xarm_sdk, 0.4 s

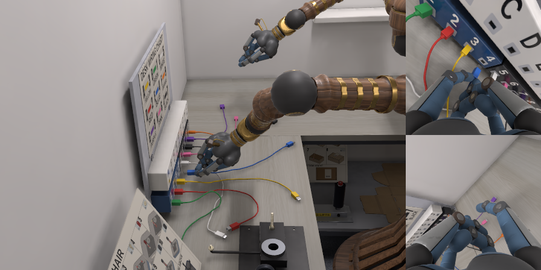R 702 -466 244, 78 5 -63, -63 -4 -78, 0, tips 0 27 137, 22 0 179, 0 -26 93, -23 1 179. L 805 113 59, 74 6 -67, 67 5 74, 0, tips 0 -27 137, 10 -3 176, 0 26 94, -11 -2 176. Base. Camera 508 1443 962, 17 -86 -49, -98 -17 -6
right.set_servo_cartesian([701.7, -466.2, 244.2, -128.8, 0.1, -86.7])
right.set_gripper_position(0)
right.move_thumb(0.0, 26.8, 136.6)
right.move_index(22.1, 0.3, 178.9)
right.move_middle(0.0, -26.2, 93.3)
right.move_ring(-22.7, 0.5, 178.9)
left.set_servo_cartesian([804.5, 113.4, 58.9, 132.0, -0.2, 94.7])
left.set_gripper_position(0)
left.move_thumb(0.0, -26.6, 136.7)
left.move_index(10.2, -2.6, 175.9)
left.move_middle(0.0, 25.5, 93.9)
left.move_ring(-10.9, -2.4, 176.0)
base.move(0.0, 0.0, 0.0)

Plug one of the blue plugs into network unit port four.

right.set_servo_cartesian([701.7, -466.3, 244.1, -128.8, 0.1, -86.6])
right.move_thumb(0.0, 34.6, 120.7)
right.move_index(21.7, -0.2, 178.2)
right.move_middle(0.0, -25.0, 110.1)
right.move_ring(-23.3, 1.3, 179.2)
left.set_servo_cartesian([807.0, 113.7, 57.7, 131.9, -0.1, 94.7])
left.move_thumb(0.0, -33.9, 121.7)
left.move_index(-9.8, -2.3, 161.9)
left.move_middle(0.0, 24.5, 108.6)
left.move_ring(9.1, -2.1, 162.0)
base.move(0.2, 0.0, 0.0)
